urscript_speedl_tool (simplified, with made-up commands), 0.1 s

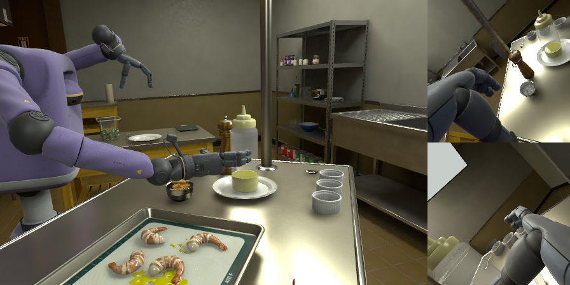R 25 227 834, 52 1 85, 85 0 -52, 83, tips 17 -31 90, 26 113 92, 7 113 92. L -289 37 1146, 0 100 0, -96 0 -28, 83, tips 17 11 104, 26 -92 107, 7 -92 107. Camera 387, -1 23 97, 100 4 0

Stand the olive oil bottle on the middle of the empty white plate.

right: speedl(in_tool([0.003, -0.002, -0.001, 0.00, 0.00, 0.00]), a=5)
right: rq_move(0)
right: set_thumb([0.000, 0.000, 0.000])
right: set_index([0.000, 0.000, 0.000])
right: set_middle([0.000, 0.000, 0.000])
left: speedl(in_tool([0.000, 0.000, 0.000, 0.00, 0.00, 0.00]), a=5)
left: rq_move(0)
left: set_thumb([0.000, 0.000, 0.000])
left: set_index([0.000, 0.000, 0.000])
left: set_middle([0.000, 0.000, 0.000])
